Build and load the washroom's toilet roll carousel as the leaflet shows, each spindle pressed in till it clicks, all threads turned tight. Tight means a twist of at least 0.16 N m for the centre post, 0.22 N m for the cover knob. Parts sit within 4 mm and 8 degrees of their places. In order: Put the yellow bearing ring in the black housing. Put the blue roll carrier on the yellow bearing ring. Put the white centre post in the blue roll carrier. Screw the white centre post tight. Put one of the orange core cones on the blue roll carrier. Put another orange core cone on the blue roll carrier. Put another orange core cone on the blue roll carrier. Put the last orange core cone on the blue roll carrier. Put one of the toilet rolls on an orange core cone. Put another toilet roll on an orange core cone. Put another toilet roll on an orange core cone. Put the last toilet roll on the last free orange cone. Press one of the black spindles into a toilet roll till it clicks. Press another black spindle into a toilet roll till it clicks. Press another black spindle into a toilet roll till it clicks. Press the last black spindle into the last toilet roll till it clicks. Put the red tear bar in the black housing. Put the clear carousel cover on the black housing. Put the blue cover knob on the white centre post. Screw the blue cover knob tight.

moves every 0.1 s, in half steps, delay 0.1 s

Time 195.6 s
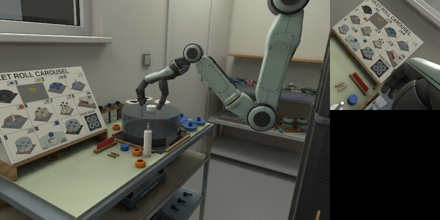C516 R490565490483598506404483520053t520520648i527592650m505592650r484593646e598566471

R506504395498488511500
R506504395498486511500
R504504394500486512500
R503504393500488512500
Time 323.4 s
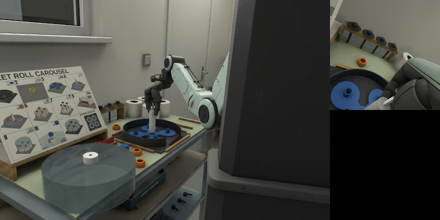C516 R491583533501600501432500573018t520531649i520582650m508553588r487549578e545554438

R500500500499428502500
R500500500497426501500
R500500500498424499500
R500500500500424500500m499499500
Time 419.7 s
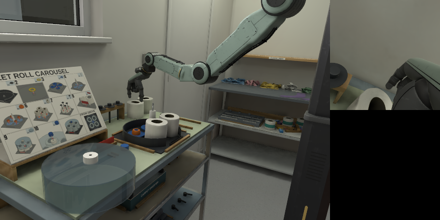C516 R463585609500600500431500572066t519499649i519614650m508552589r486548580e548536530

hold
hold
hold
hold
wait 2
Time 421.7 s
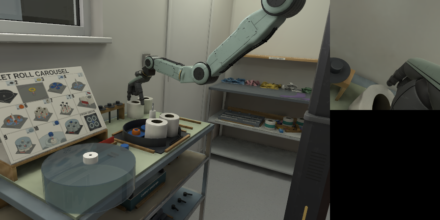C516 R463592609500600500431500572076t519492649i519620650m508552589r486548580e548536530

R502518501
hold
hold
hold
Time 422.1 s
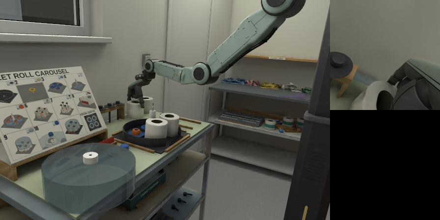C516 R463594609500600500431500572076t519492649i519620650m508552589r486548580e548536530

Rt500502500i500499500
Rt500505500i500496500
Rt500505500i500496500
Rt500505500i500496500
Rt500505500i500495500
Rt500505500
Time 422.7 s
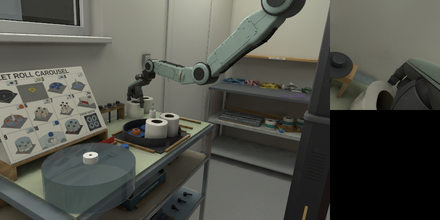C516 R463594609500600500431500572065t520499649i519613650m508552589r486548580e549536530

Rt500501500i499500500
Rt500504501i500496501m500500499r500500499
Rt500507501i501492501m500500496r500500496
Ri501492501
R500496500t500507501m500500496r500500496
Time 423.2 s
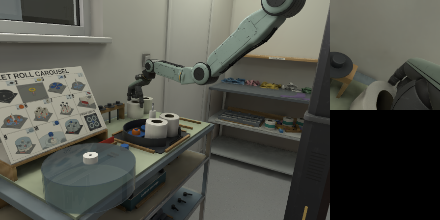C516 R463594609500600500431500572063t520500649i520612650m508553586r486549576e549536530

R499474497t500508501m500500496r500500497
R500450493i500493501m500500496r500500497
R503426479500502500500m500500496r500501497
R506412462500506500500
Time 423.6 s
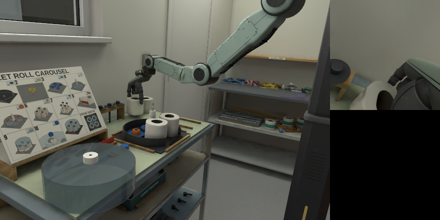C516 R463584607500600500432500573062t519501649i520611650m508553581r486549572e549537528

R506412443498510499500m500500496r500501497
R508424426498512499500
R509446413498512499500m500501497r500501497
R511468402498514499500
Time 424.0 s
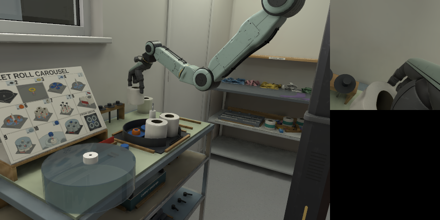C516 R465568591499600500438499578061t519502649i520611651m508553577r486550569e550543520

R510492395499516497500
R512510393499516497500m500501499r500501499
R513516391498516499500
R513516391498516499500
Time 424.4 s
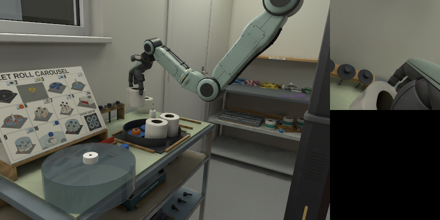C516 R468568568499600501448499586061t519502649i520611651m508554576r486551568e554551506

R513518391498518499500
R513518391498518499500
R513518391498516496500
R512520396498516496500
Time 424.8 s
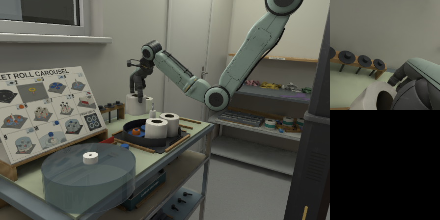C516 R471572544499600500460500592061t519502649i520610651m508554576r486551567e559556493

R510532408498514499500
R507546428498510499500
R505552459498506499500
R502546485
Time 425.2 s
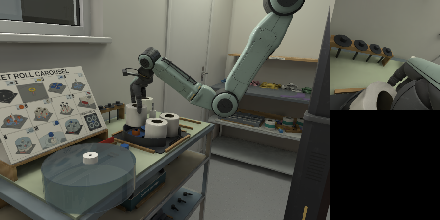C516 R472581528500600500468500595061t519502649i520610651m508554576r486551567e564559486

R501528498
hold
hold
hold
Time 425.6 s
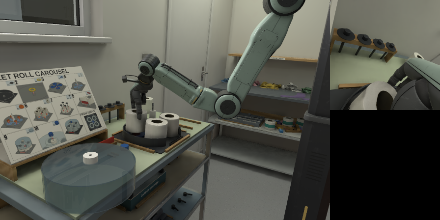C516 R473584528500600499468500595061t519502649i520610651m508554576r486551567e565560486

hold
hold
hold
R500498500
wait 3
R499516502
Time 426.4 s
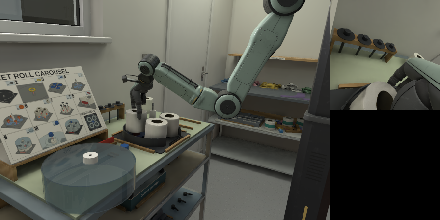C516 R473584528500600499468500595061t519502649i520610651m508554576r486551567e565560486

R499530502
R500530500
R501520498
R503512499
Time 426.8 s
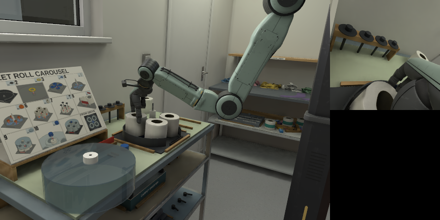C516 R472590528500600499468501595061t519502649i520610651m508554576r486551567e566560486

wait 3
Rt500503500i500497500
Rt500499500i500500501
Ri500501500
Rt500499500
Rt500499500i500501500
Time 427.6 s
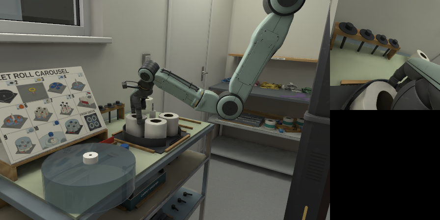C516 R473591528500600499468500595065t519500649i519613651m508554576r486551567e567560486

hold
Rt500495500i500505500m500500501r500500501
Rt500493500i500506499m500499506r500498506
Rt500494500i500506499m500499507r500499506
Rm500500507r500499506
R500486500t500499500m500500507r500499506
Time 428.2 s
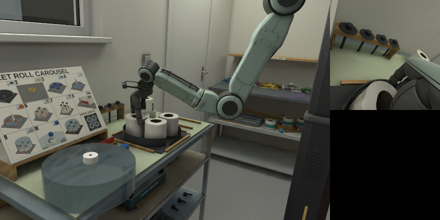C516 R473591528500600499468500595075t519493649i519620650m508553583r486550574e567560486

R500462500m500499506r500499505
R501444514r500499504
R500434539501498498500m500499502
R500444567500494500500t500499500m500500501
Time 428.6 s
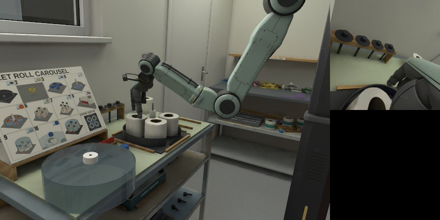C516 R473579532500600500467500594075t519492649i519620650m508552589r486549579e563559488

R501470593500492500500
R503492606500494500500
R504504609500494500500
R502508608500492500500
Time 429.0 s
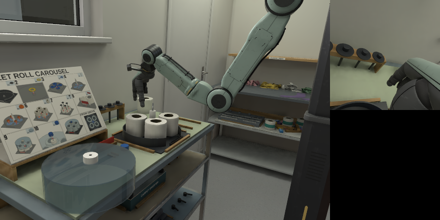C516 R473576555500600499462501592076t519491649i519620650m508552589r486548579e559556497

R503510606502492501500
R503512606502494501500
R503512606502494501500
R502512608502492501500
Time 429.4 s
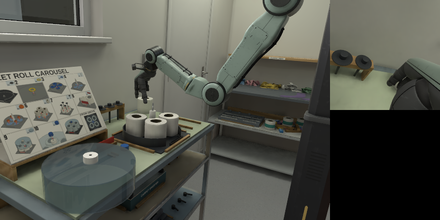C516 R474578578501600499457501590076t519491649i519620650m508552589r486548579e557552509

R502512608502492501500
R503512606502494501500
R501512605503494502500
R500512607503492502500
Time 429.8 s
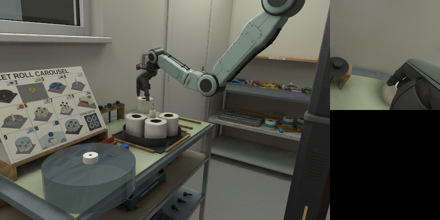C516 R474581602501600499452501587076t519491649i519620650m508552589r486548579e554544522

R502512608502492501500
R501512600501494503500
R502512587501494503500
R501512577502494501500
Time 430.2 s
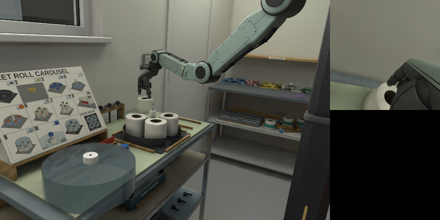C516 R475583625501600499447501585076t519491649i519620650m508552589r486548579e551532537

R498510566502496501500
R499508553503496502500
R498506527
R499504506502500501500
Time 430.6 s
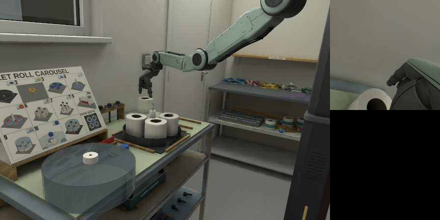C516 R475585636500600500444500583076t519491649i519620650m508552589r486548579e548521546

R499502497
hold
R499506497
R499524497
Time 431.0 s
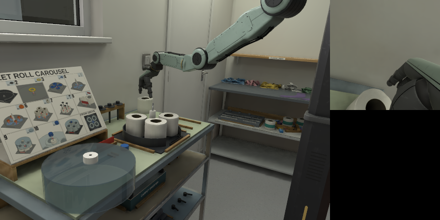C516 R475585636500600500444500583076t519491649i519620650m508552589r486548579e548522546

R499542497
R500542500
R500530500
R500514500
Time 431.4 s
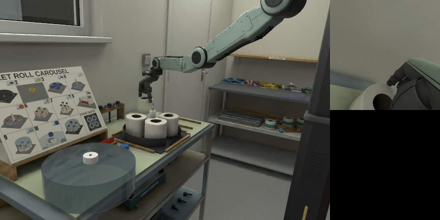C516 R475594636500600500444500583076t519491649i519620650m508552589r486548579e548520547

hold
hold
Rt500502500i500499500
Rt500505500i500496500
Ri500496500
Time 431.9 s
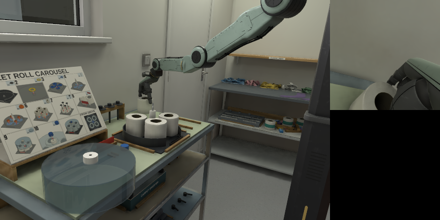C516 R475594636500600500444500583074t519493649i519619650m508552589r486548579e548520547

Rt500504500i500496500
Rt500504500i500495500
Rt500504500
Rt500504500i500501500
Rt500502501i500497501
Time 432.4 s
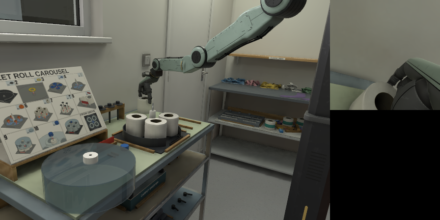C516 R475594636500600500444500583065t519499649i519614650m508552589r486548579e548520547

Rt500506501i500492501m500500497r500500497
Ri500491501m500500496r500500496
R501496498
R499476497t500506501m500500496r500500497
